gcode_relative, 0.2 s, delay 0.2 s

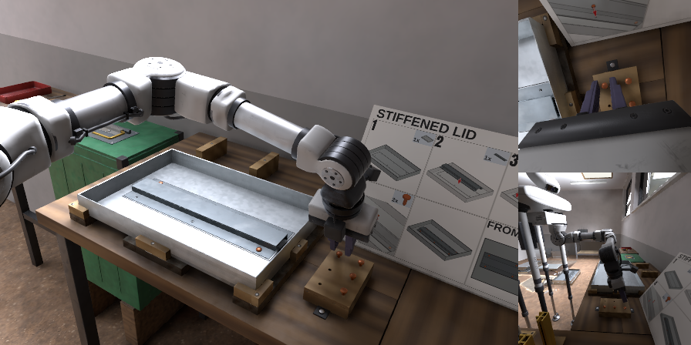R 761 -236 56, 34 8 -94, 22 -97 0, 19. Base. Camera 188 -538 540, 65 60 -47, 70 -72 5

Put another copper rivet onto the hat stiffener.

G4 P0
